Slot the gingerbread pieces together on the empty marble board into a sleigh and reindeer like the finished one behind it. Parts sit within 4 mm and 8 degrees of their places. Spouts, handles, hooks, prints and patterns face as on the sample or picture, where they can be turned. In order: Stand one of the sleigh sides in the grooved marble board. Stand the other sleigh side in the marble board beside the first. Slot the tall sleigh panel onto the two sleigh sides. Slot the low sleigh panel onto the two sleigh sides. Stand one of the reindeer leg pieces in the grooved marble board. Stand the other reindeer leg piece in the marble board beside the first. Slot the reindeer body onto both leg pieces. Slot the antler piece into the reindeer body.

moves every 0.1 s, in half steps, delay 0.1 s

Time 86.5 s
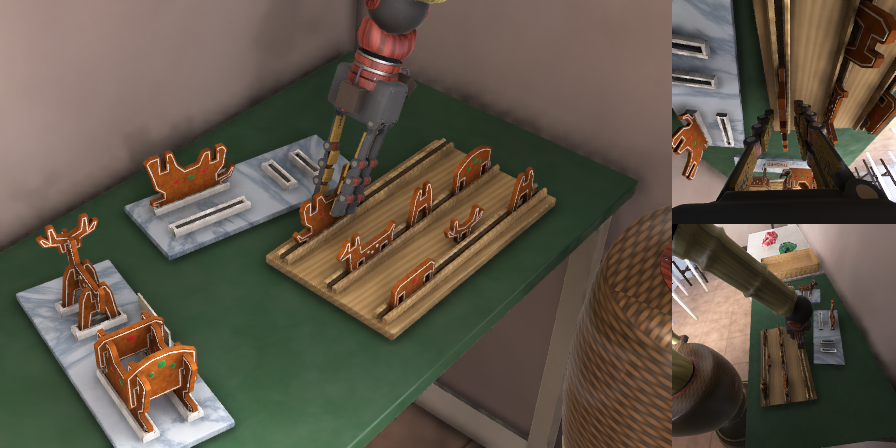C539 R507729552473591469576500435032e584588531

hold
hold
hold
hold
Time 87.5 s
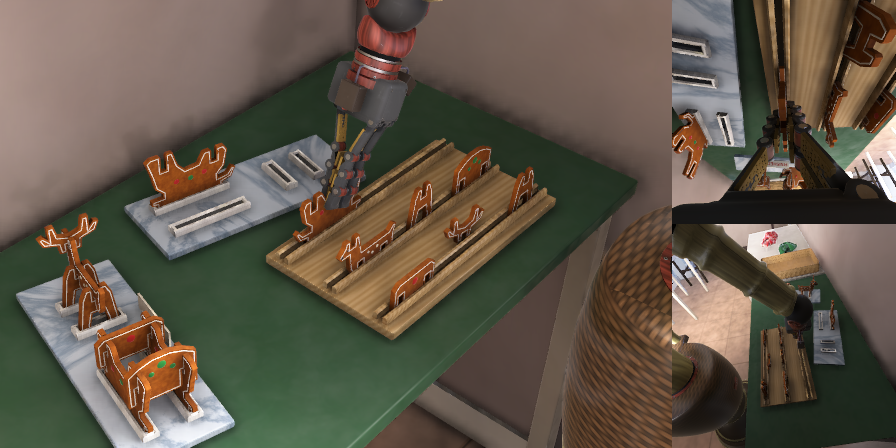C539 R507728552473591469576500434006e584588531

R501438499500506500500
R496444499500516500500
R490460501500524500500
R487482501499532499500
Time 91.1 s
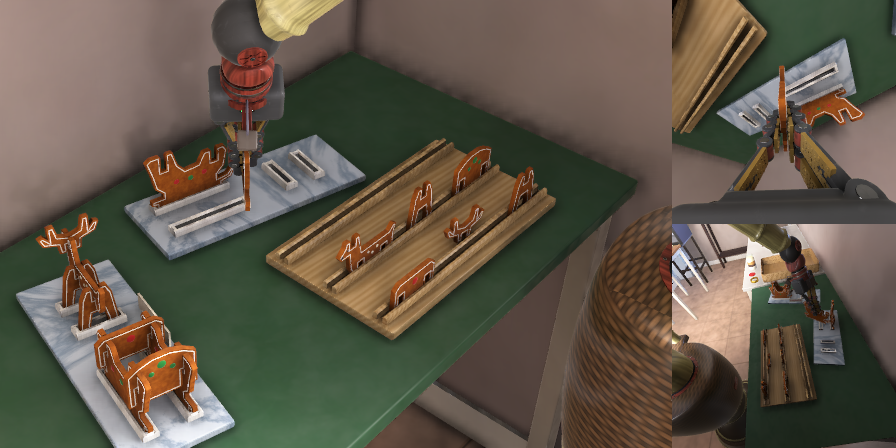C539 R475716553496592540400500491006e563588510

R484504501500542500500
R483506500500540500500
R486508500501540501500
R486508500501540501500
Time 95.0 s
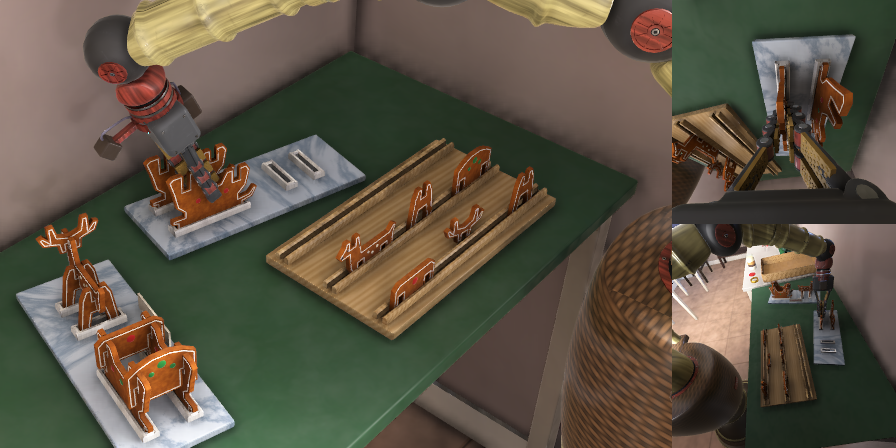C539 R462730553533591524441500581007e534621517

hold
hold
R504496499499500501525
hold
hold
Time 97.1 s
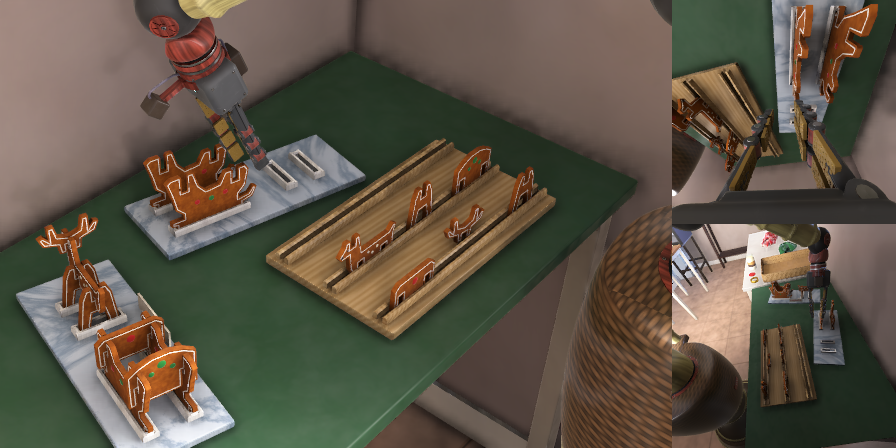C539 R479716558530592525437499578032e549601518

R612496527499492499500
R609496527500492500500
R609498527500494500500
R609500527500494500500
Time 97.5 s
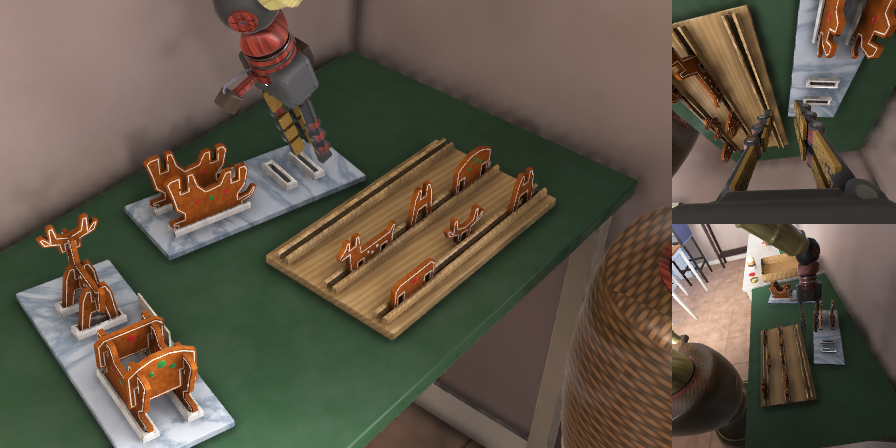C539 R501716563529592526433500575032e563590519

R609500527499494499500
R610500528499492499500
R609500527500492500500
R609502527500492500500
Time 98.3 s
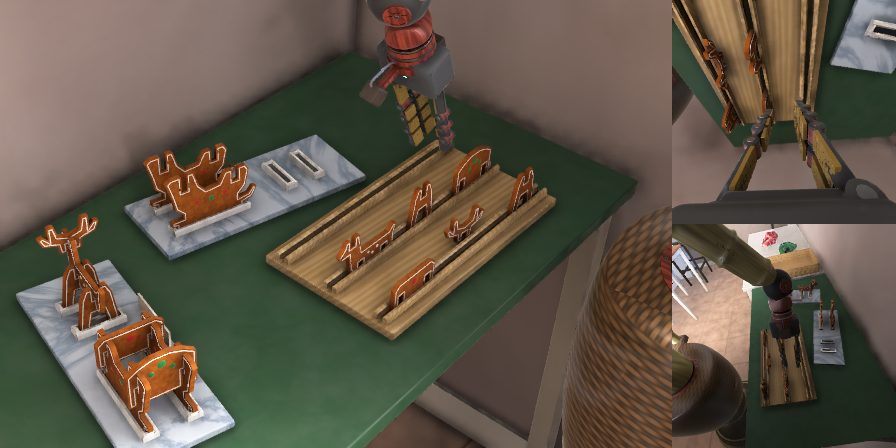C539 R544717574525593528426499567032e591577519

R562500517500496497500
R541500510501498499500
R521500504
hold
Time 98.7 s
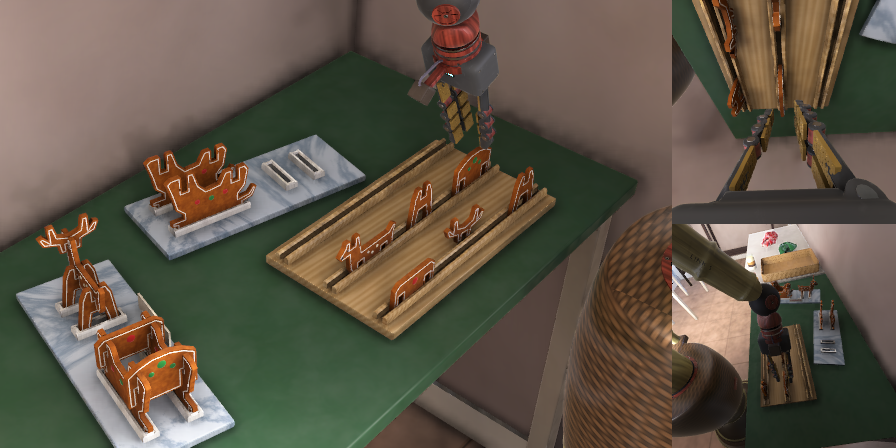C539 R557718578524593529424500565032e598575519

R503496500500500500500
hold
hold
hold
hold
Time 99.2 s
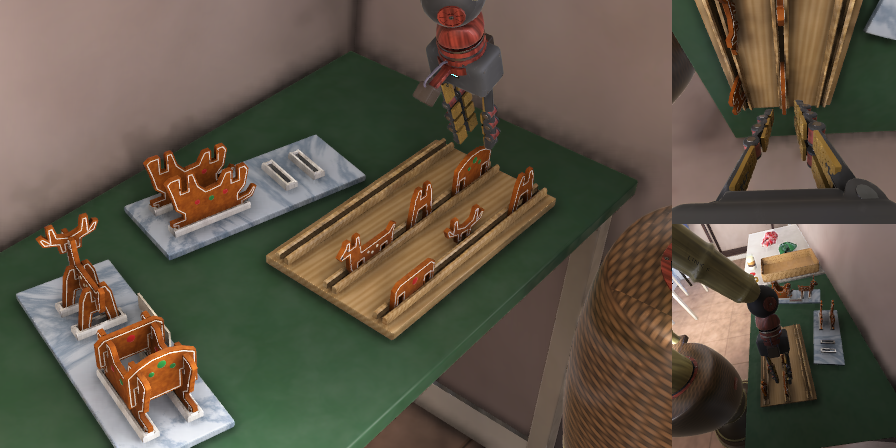C539 R558718578524592529424500565032e598574519

R501498501
R500500500
hold
hold
hold
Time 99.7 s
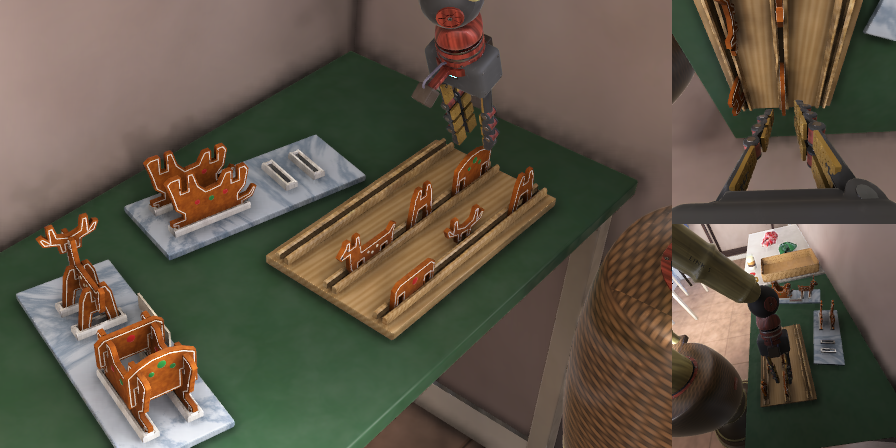C539 R557718578524592529424500565032e598575519

R504508501
R504520501
R503528500
R501528501501500499500
R503524500
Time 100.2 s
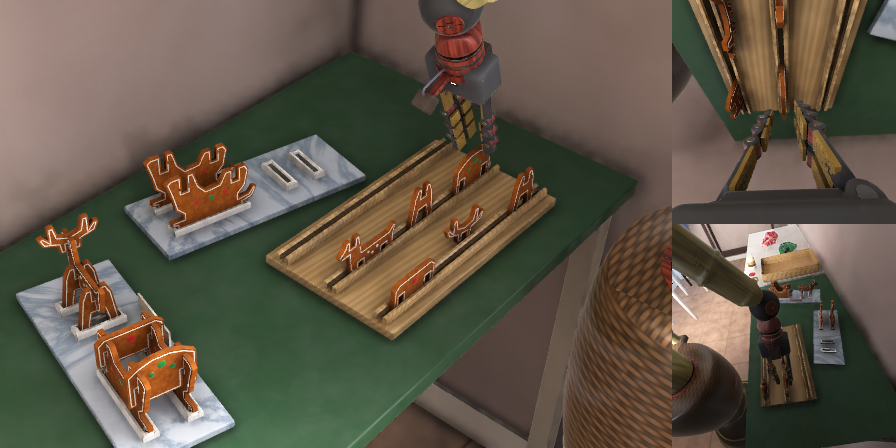C539 R557722578524592529424500565032e596576520

R503516500500500500500
hold
hold
R503498500
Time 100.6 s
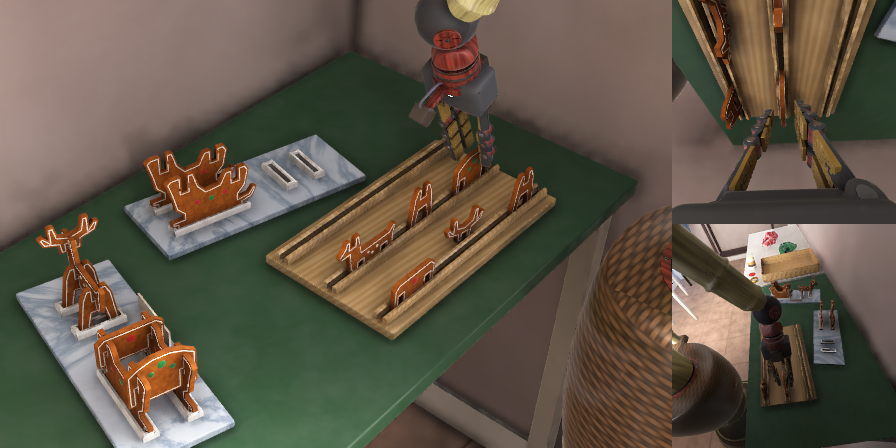C539 R557726578525592529424500565032e593578522

R503498500500500500476
hold
hold
hold
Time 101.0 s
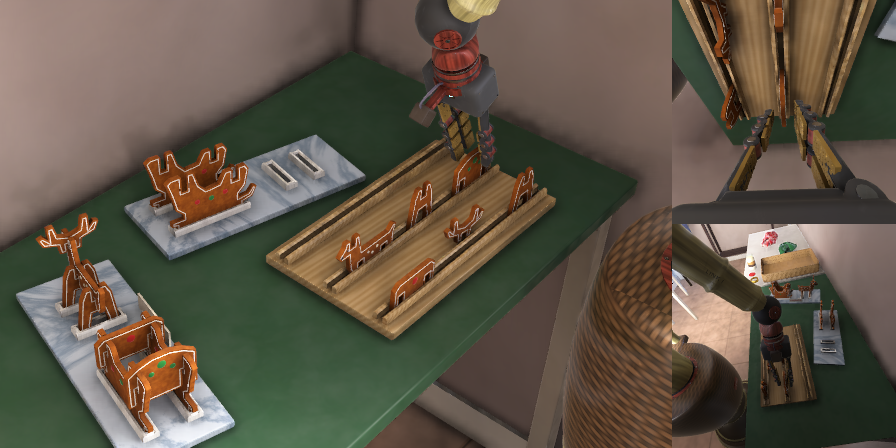C539 R557726578525592529424500565029e593579522

hold
hold
hold
hold
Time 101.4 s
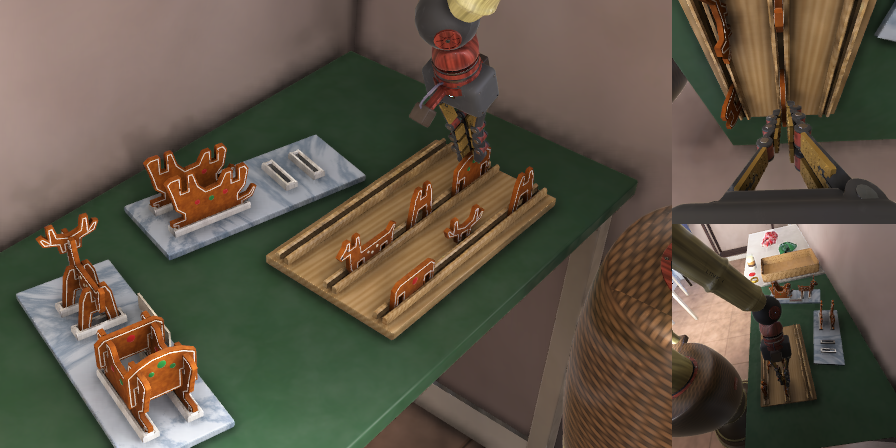C539 R557726578525592529424500565006e593578522

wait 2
R503484500
R503468500
R496442499500498500500
R487424496500494500500
R463412492500486500500
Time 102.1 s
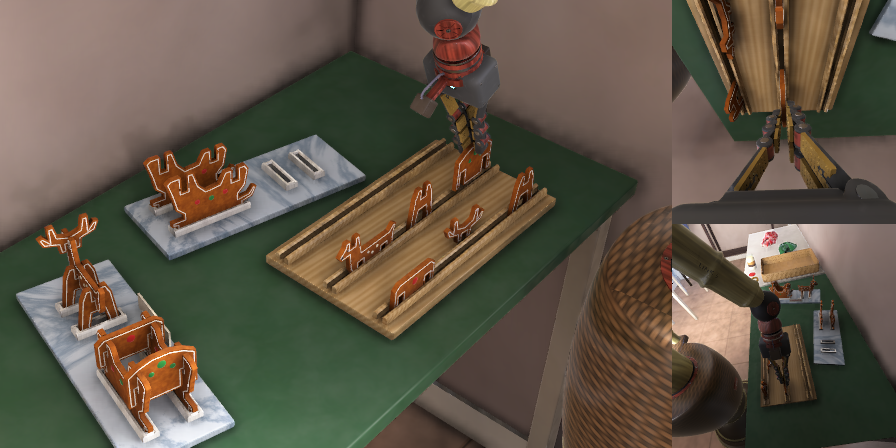C539 R557721578525592530424500565006e596576520

R442410487500478500500
R422420484500472500500
R411434482500468500500
R402458479500464500500
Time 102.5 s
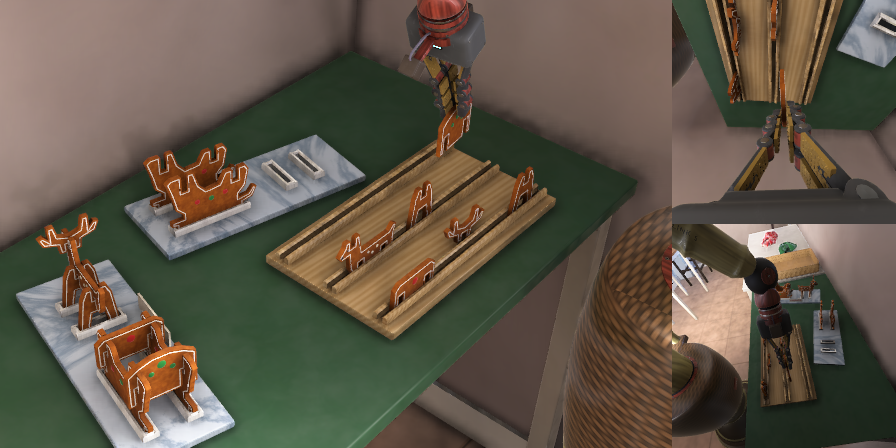C539 R546704576520592533415499553006e601570513

R395476477499460501500
R394490476499460501500
R391494476499460501500
R391498476500460500500
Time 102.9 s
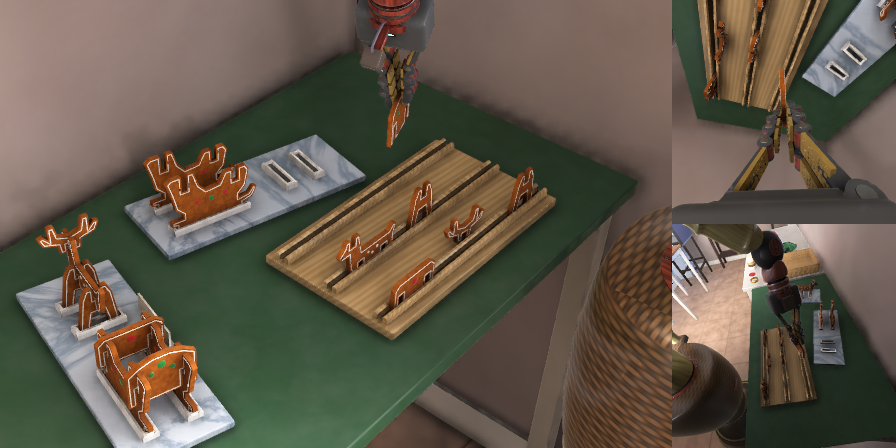C539 R525698571511592537404500529006e595570512

R391500476500458500500
R391500476500458503500
R394500476500458503500
R394500476500460503500
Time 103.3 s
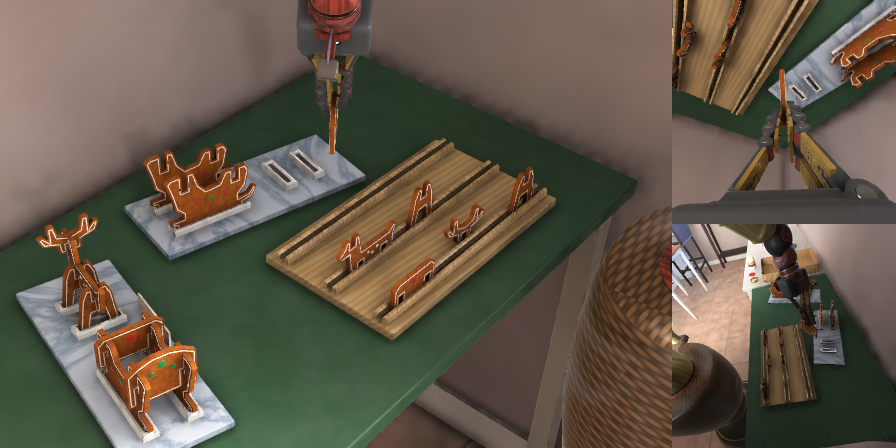C539 R503698565501592539400501502006e585574512

R391502476499460501500
R391504476499458501500
R391506476500458503500
R394504476500460503500
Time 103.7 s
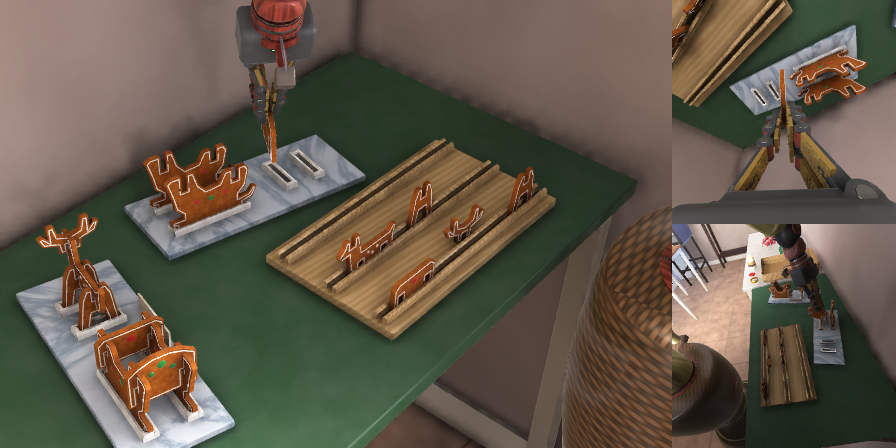C539 R480699560490592537404501474006e574579512

R398502477500462503500
R409502480500464503500
R425504482499470501500
R449502489499478501500
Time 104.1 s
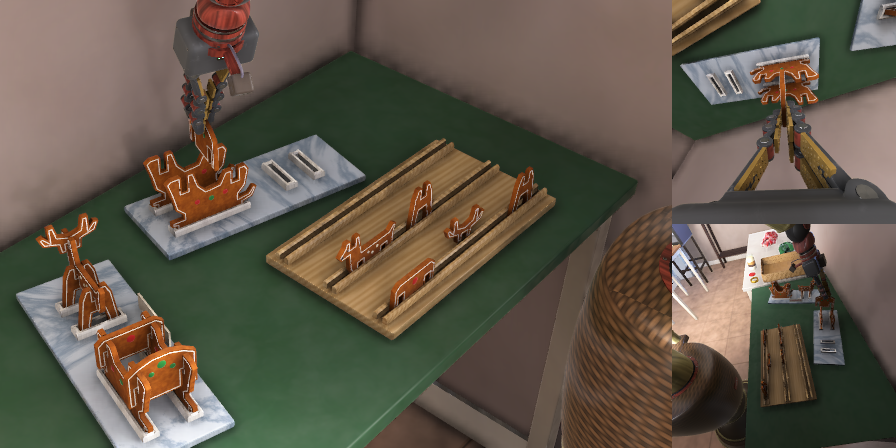C539 R459701555481592534414500449006e564585512

R469502494500488503500
R489500500500494503500
R500498500
hold
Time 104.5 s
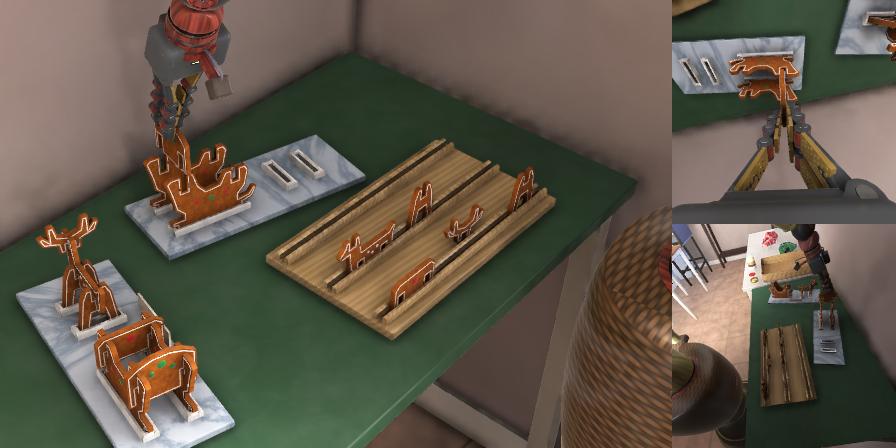C539 R451702553477592531420500440006e559588512

hold
hold
R503498500499500501500
R503500500
R501502501500500503500
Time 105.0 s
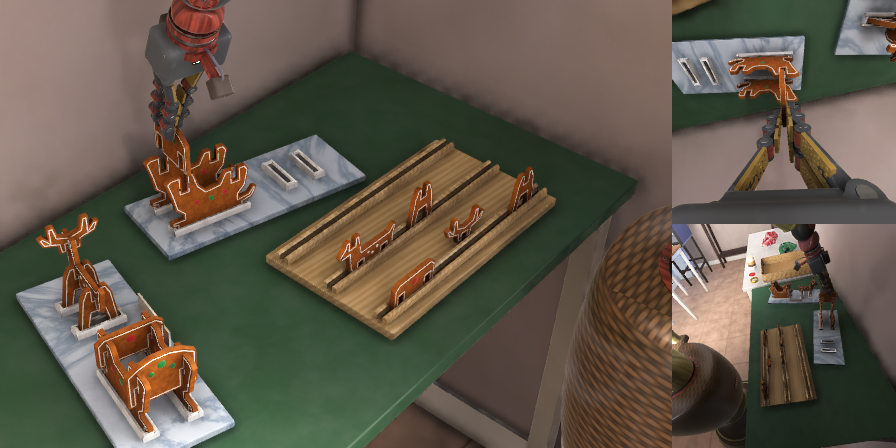C539 R451702553476592531420499440006e560588512

R501502501500500503500
R503504500
R503506500499500501500
R503514500
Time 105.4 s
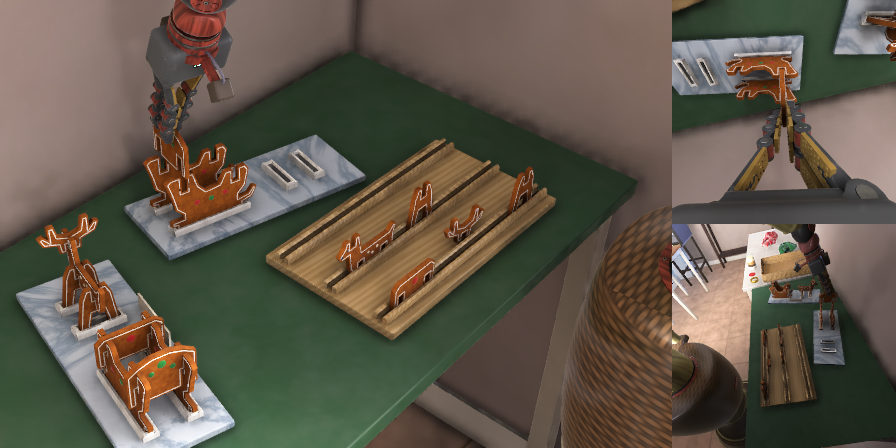C539 R451703553475592531420498440006e560588512

R503518500
R503520500
R503520500
R503522500
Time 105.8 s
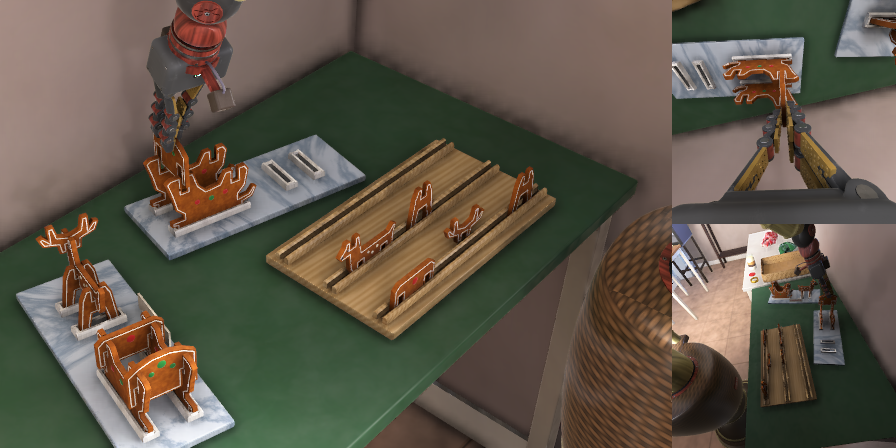C539 R451707553475592530420498440006e558590513

R503524500
R503522500
R503522500
R503518500
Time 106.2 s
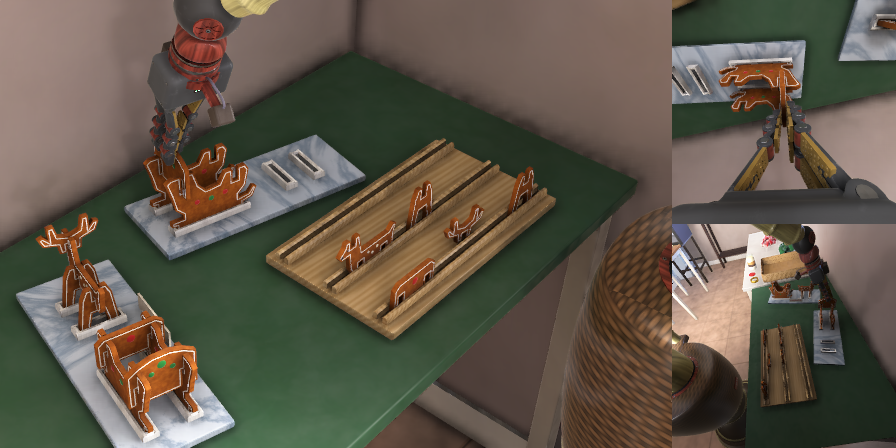C539 R451713553475592530420498440006e556592513

R503514500
R503508500
R503504500
hold
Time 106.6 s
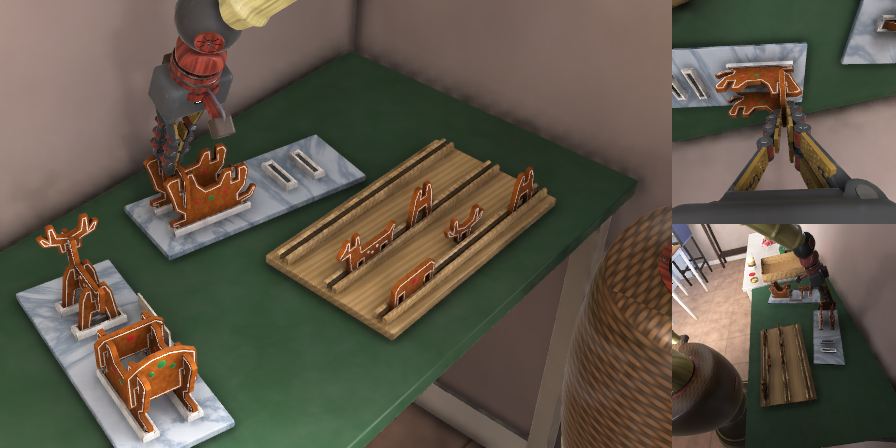C539 R451716553475592530420498440006e555594514

hold
hold
R503496500500500500525
hold
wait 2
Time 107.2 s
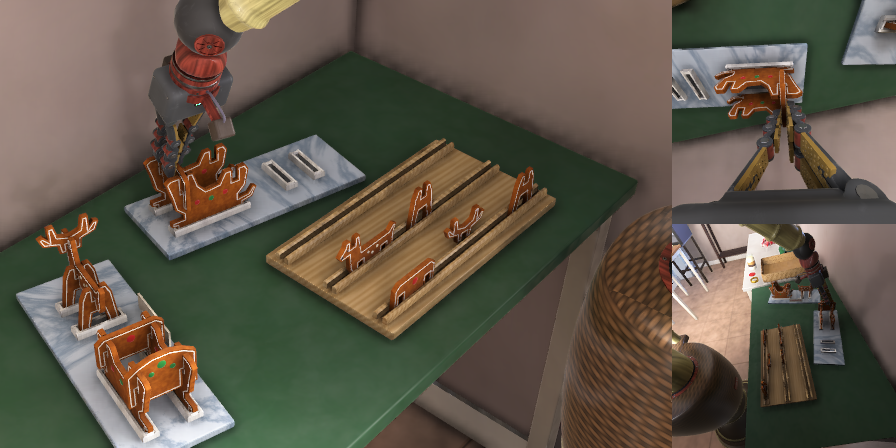C539 R451717553475592530420498440006e555594514

hold
hold
hold
hold
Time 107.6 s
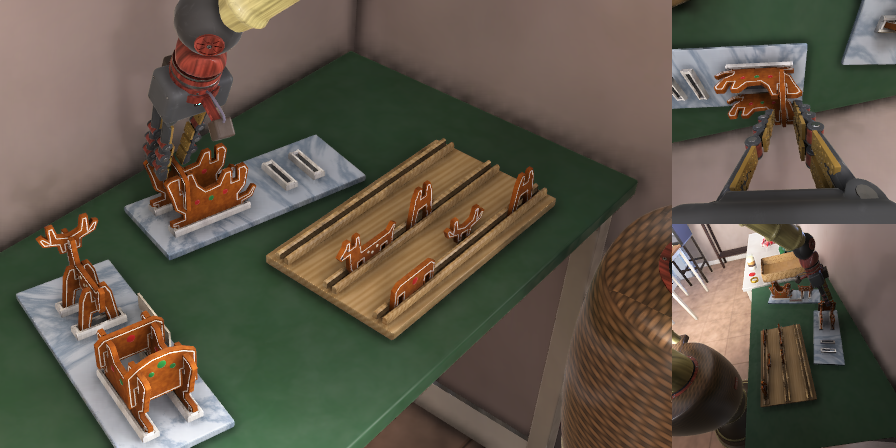C539 R451717553475592530420498440032e555594514

R503490500
R503480500
R504466499
R507456499
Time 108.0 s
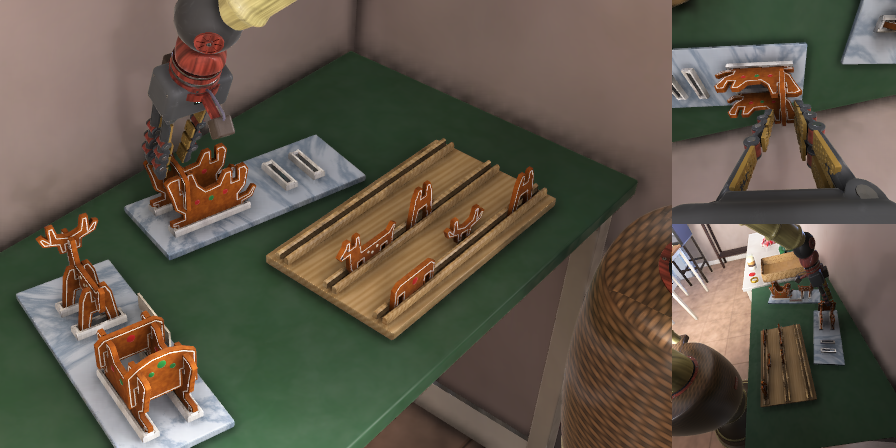C539 R451716553475592530420498440031e555593513

R516458496500504500500
R527472490499510499500
R542488483496520499500
R558494476494528497500
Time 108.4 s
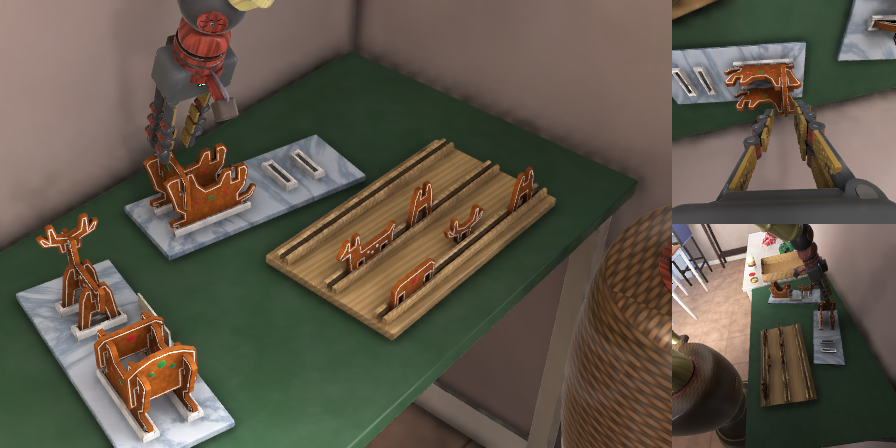C539 R453709552476592531418498443031e559589512

R574498469493532496500
R582496466492536494500
R586496465490538496500
R586498465490540496500
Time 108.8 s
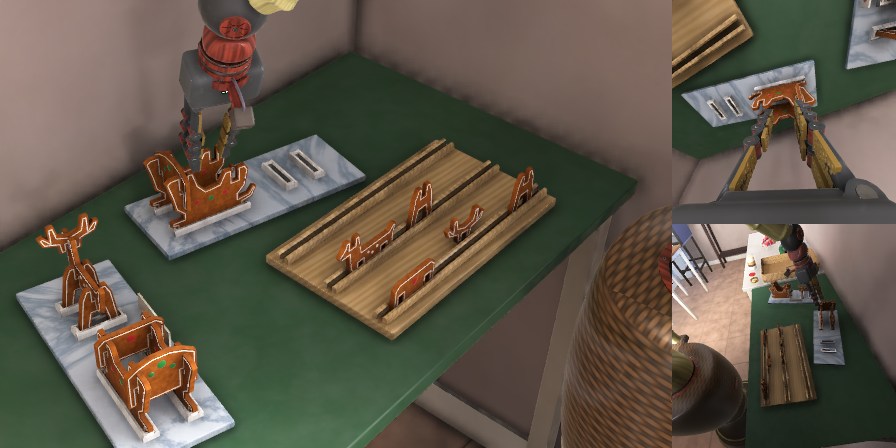C539 R466709547484594530408497461031e565585509

R586498465490540496500
R585498463490540496500
R586498462489540497500
R586498462489540497500
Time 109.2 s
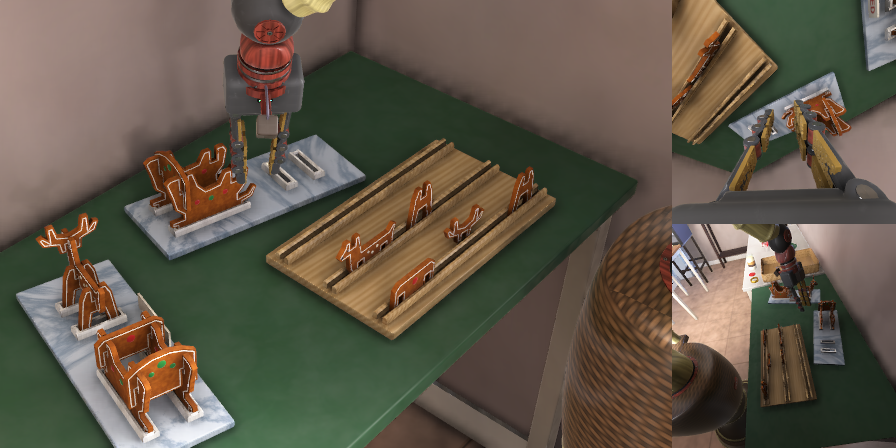C539 R483709539494596527401498488031e572580507

R585496463489540500500
R586498462489538500500
R586498462489538500500
R585496463489540500500
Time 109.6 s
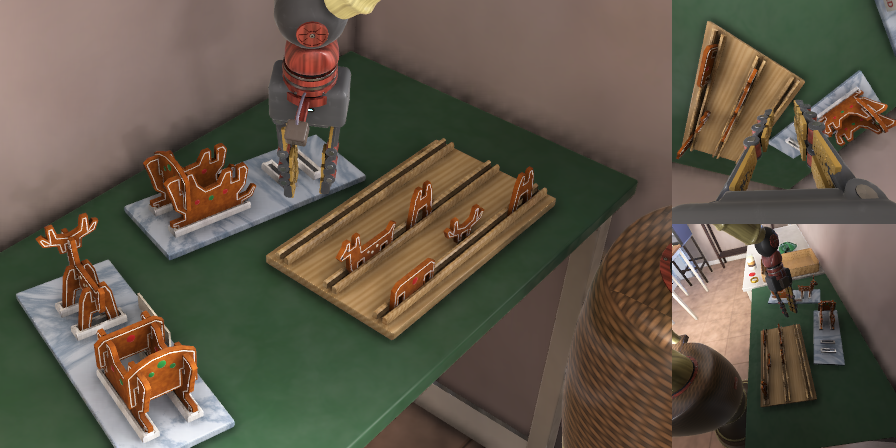C539 R500709532501598521401498515031e582575505

R585502463490540501500
R585512463490540501500
R582526463489538503500
R579540466489536503500
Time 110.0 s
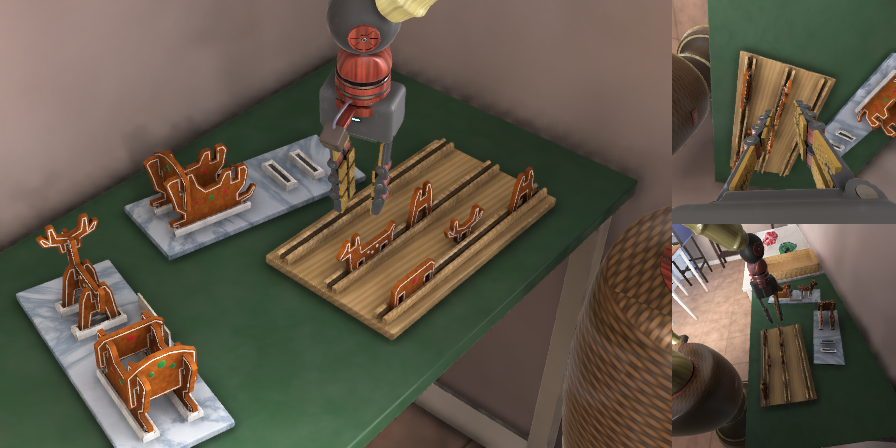C539 R517710524504599513409498541031e592571503

R569550470492532503500
R558552476494526503500
R541544482496518501500
R525532489497510500500
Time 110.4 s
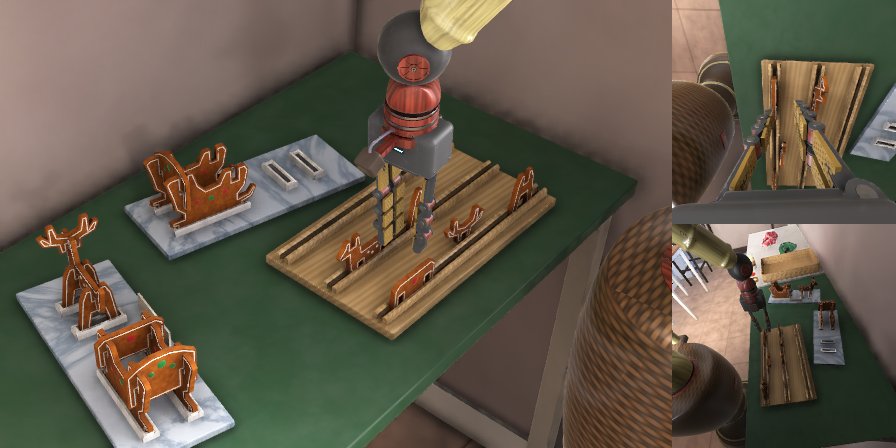C539 R530719518504600507421499561031e597572502

R510518496499504501500
hold
R503498500
hold
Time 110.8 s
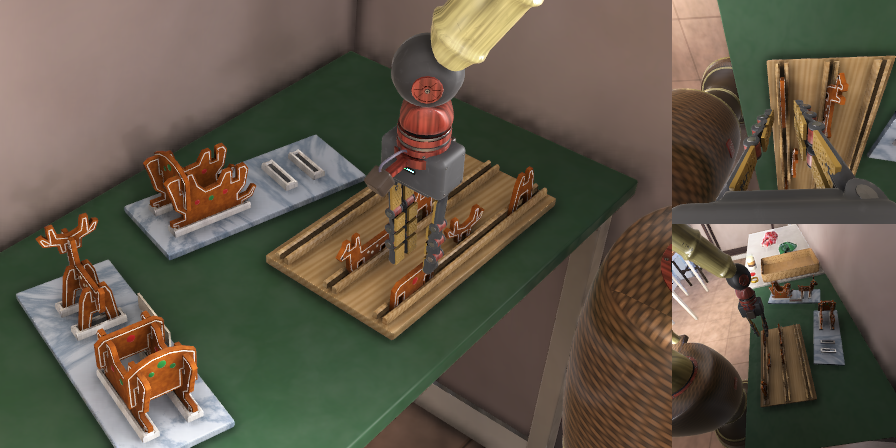C539 R533725517504600505424500565031e596573503

hold
R503504500
R501512499500502500500
R500522497
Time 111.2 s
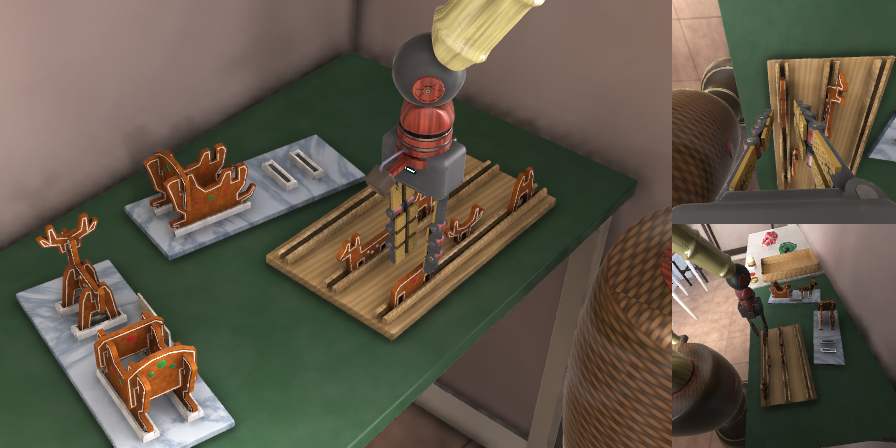C539 R533725517504600505424499565031e596573503

R499524499
R501524499500500500500
R503520497
R503512497
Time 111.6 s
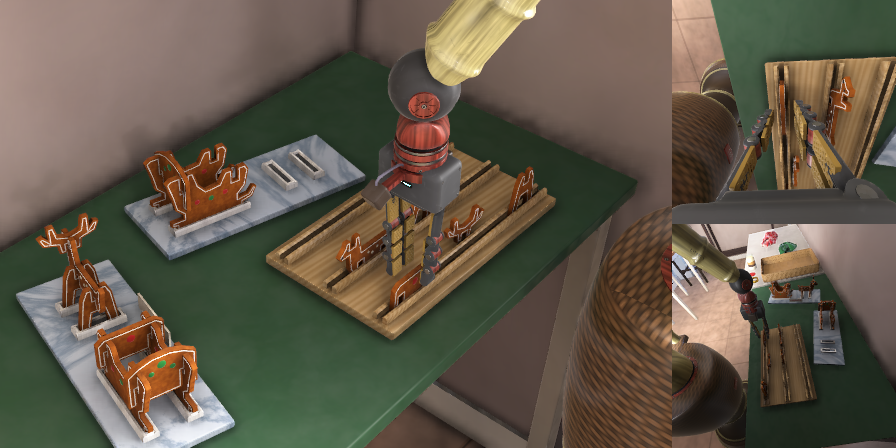C539 R533730516504600505424500565031e591575503

R503506500
hold
hold
hold
